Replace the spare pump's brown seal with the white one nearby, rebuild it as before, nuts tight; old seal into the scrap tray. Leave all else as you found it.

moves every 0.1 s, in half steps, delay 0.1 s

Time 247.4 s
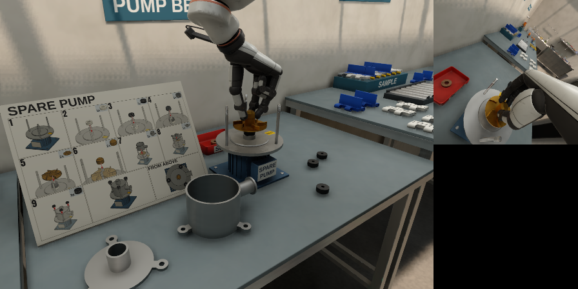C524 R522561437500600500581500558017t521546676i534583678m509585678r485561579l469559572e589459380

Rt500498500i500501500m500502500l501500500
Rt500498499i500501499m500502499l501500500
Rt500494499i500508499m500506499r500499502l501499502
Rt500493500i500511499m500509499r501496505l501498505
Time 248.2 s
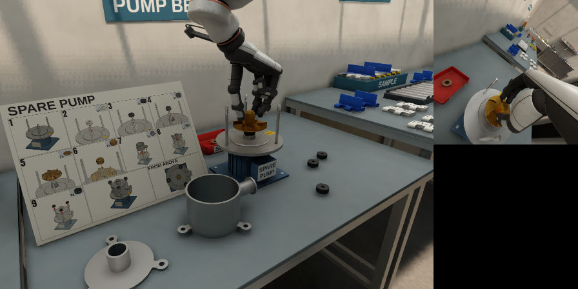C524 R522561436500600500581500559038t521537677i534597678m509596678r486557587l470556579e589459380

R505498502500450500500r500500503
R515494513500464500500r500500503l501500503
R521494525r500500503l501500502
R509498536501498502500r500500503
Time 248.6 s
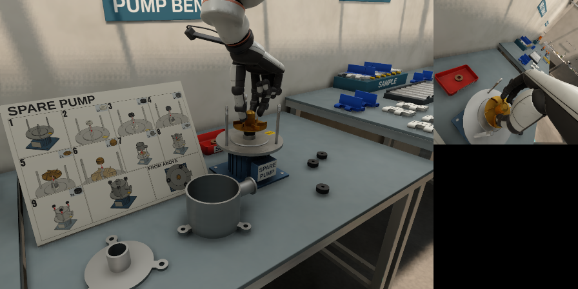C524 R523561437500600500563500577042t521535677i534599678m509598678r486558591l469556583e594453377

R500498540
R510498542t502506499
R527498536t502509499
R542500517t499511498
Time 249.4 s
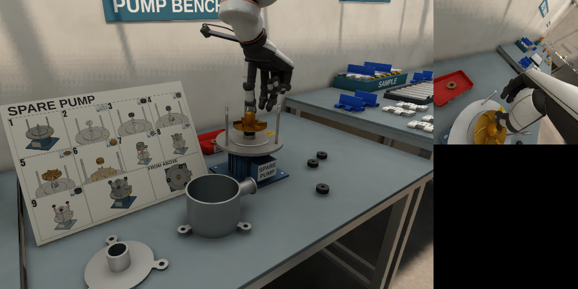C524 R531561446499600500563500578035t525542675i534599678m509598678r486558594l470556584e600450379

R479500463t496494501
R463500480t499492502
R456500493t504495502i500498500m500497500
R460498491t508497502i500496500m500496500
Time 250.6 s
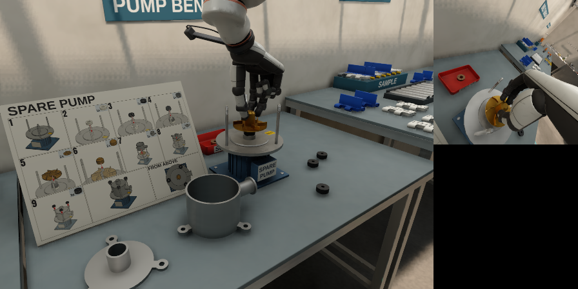C524 R522561436500600500560500580025t522545675i533592677m509592677r486557592l470556583e595453376

R506498499498404501500t499490502
R504498498500402500500t500496501
R503498496501402502500t500501500
R504498498499406503500
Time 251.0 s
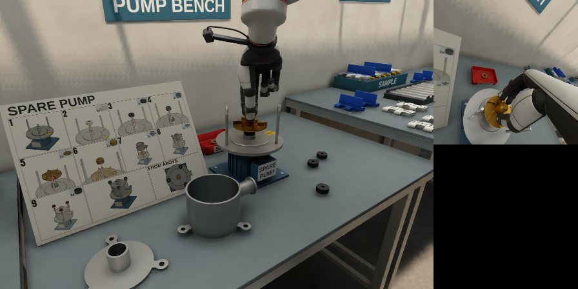C524 R522561437501600500500500600035t521537677i533593678m509593678r486557594l470556585e609443373

R504496498499428503500
R502496499499452503500t500501500
R502498499499462503500
R504498500499464503500
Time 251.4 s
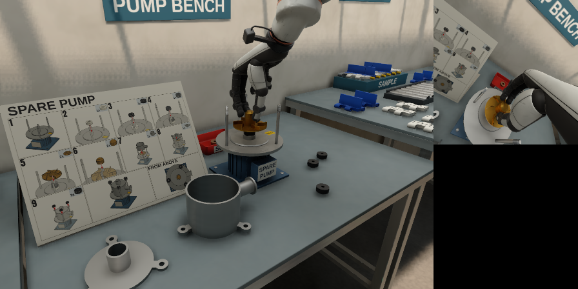C524 R522561436501600500448500585033t521539677i533593678m509593678r486557594l470556585e620439372

R504498498499464503500
R504498498498468501500
R503498501498474501500
R501496502499476503500
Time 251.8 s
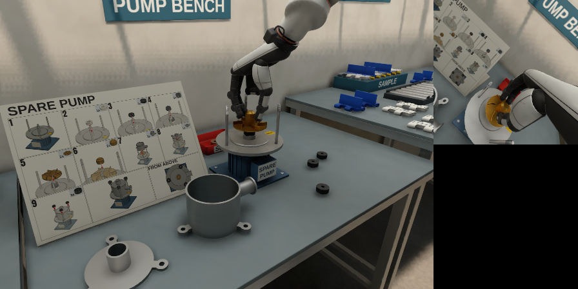C524 R522561436501600500427500569033t521539677i533593678m509593678r486557594l470556585e623438373

R502498499498478501500
R502498499498478501500
R502498499498478501500
R502498499500478500500
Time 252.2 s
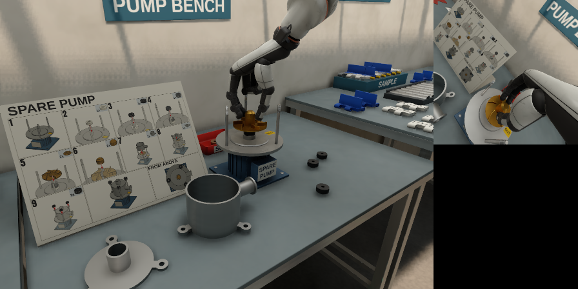C524 R522561436500600500417500555033t521539677i533593678m509594678r486557594l470556585e623438375

R502498499500478500500
R502498499499476503500
R502498499499470503500
R502498499498466501500
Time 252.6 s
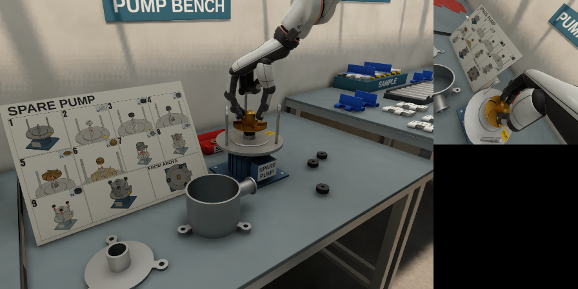C524 R522561436500600500409500540033t521539677i533593678m509594678r486557594l470556585e623438376

R502498499498464501500
R502498499498462501500
R502498499498462501500
R503500501498450501500
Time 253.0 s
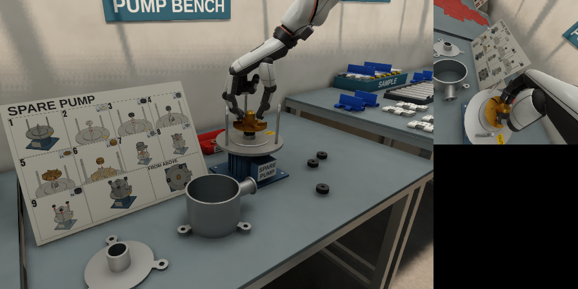C524 R522561436500600500401500515033t521539677i533593678m509594678r486557594l470556585e621440380

R503498501498430501500
R504498503498432501500
R504500500498462501500
hold
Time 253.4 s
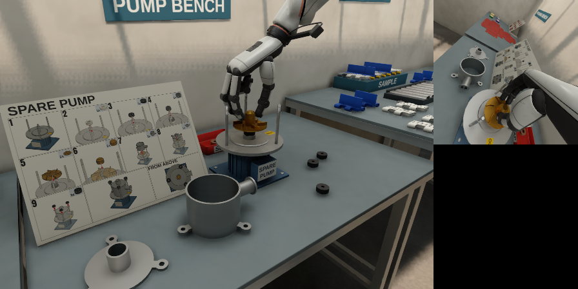C524 R522561437499600501404500470033t521539677i533593678m509594678r486557594l470556585e616444389

R504498498499498498500
Rt500505500i500496500m500496500
Rt500511500i500490500m500490500
Rt500512500i500488500m500488500
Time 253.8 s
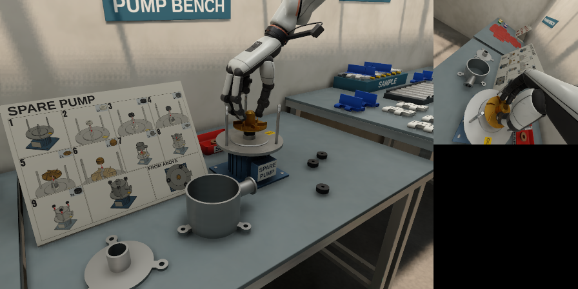C524 R522561436500600500406500465031t521540677i533593678m509593678r486557594l470556585e615445390

Rt501505498i500500499m500500499l500500499
Rt501514495i499500498m500499497r500500496l500500497
Rt502525490i498495496m499494494l501500496
Rt503529489i498490496m499490495r500500496l501501496
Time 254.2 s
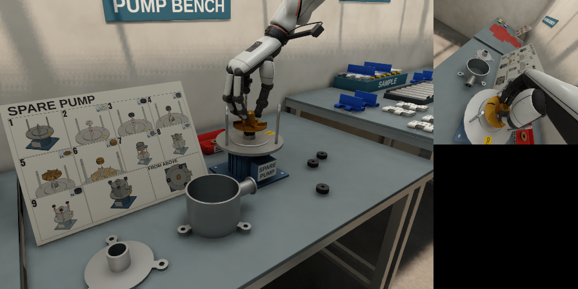C524 R522561437500600500406500466021t521544677i533586677m509587677r486557593l469556584e615445390

Rt503529490i499489497m499489496r500500496l501501496
Rr500500496
Rt502528490r500501496l501501497
Ri498491497r500501496l501501497
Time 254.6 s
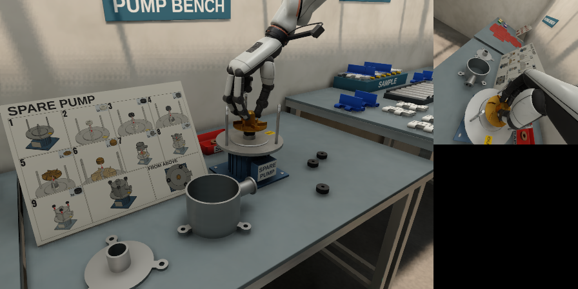C524 R523561437500600500406500466016t522547676i533584676m508586676r486557587l470557579e616445390

R496496497500514500500r500501496l500501497
R496496497500544500500
R496496497501568502500r499501497l500501497
R499496498503566501500
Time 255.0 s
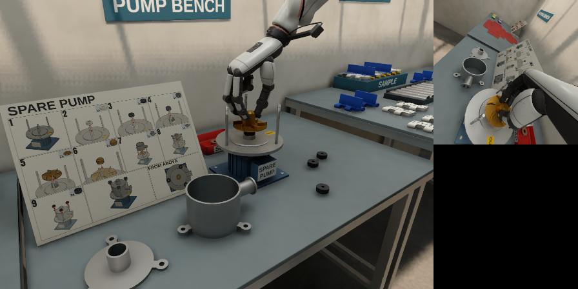C524 R523561437501600499402501479016t520547676i533583676m508585676r486558583l470558575e617444387

R497496499503548501500
R497498499503536501500t508528490r500502498l500501499
R498498501503532501500
R498498501503532501500
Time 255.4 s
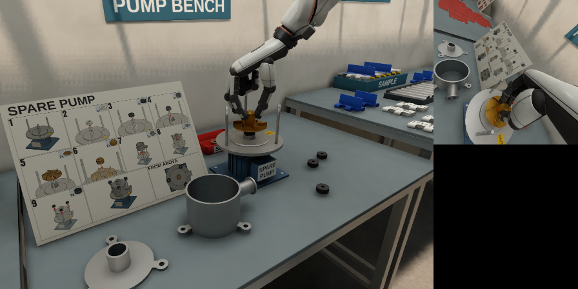C524 R522561436500600499402500518016t516547676i533582676m508587676r486559581l469559573e622440380

R501498502502532499500t511529490m500488495r499502499
R501498502502532499500
R501498502502530499500
R501498502502528499500t513528490
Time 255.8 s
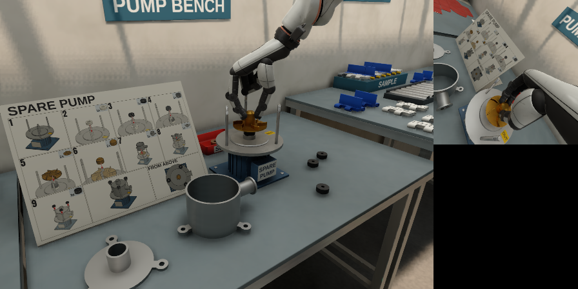C524 R522561436500600499408500540016t516548675i533582676m509587677r485561579l469560572e623439377

R501498502502526499500
R501498502502524499500
R502498504502524499500t515528490m499486494
R502498504502526499500
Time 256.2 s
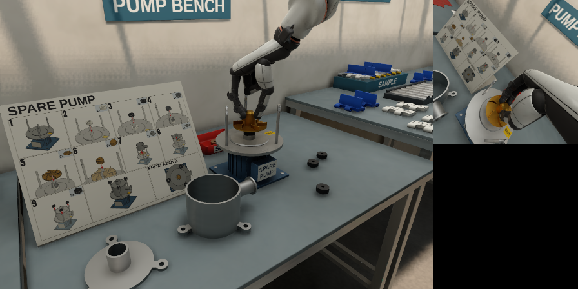C524 R522561436500600499417500555016t515548675i533582676m509588677r485561579l469560572e623438375

R502498504501526502500
R502496504501526502500t516529490
R502496504502526499500
R503496505502524499500t507527490
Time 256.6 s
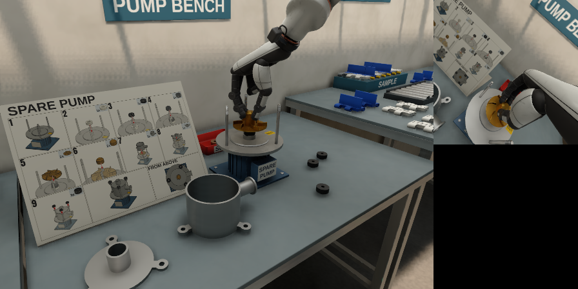C524 R522561436499600499428500569015t523548676i533582676m509588677r485561579l469560572e623438373

R502496504502514499500
hold
hold
R504496504500526500500
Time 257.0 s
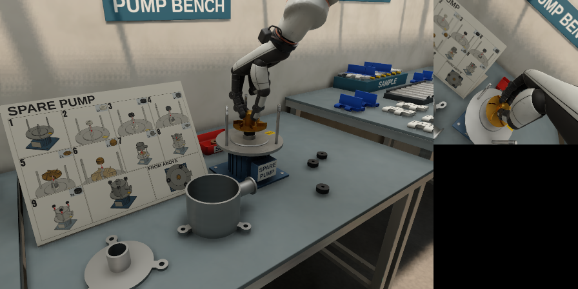C524 R522561436500600500435500576015t523548676i533582676m509588677r485561579l469560572e622438373

R504496504500548500500
R503496505502556499500
R505496506502554499500t505519494i499495498m499489496
R507496505502534499500t497503499i500501500m500496499
